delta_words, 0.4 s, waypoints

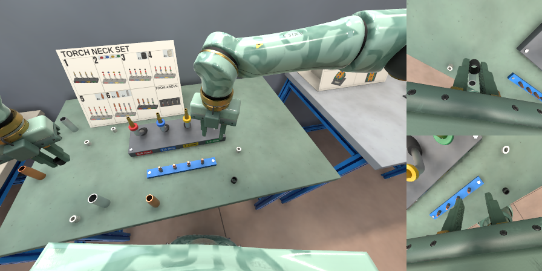R 28 343 259, 0 100 1, 97 1 -23, 39. L -385 352 178, 0 100 -1, 83 1 56, 19. Base. Camera 509, 0 81 59, 100 0 0

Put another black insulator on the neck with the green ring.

R right 73 down 93 near 78 tipaway 0 L right 107 up 54 away 93 tipaway 0 close 19 B500500500
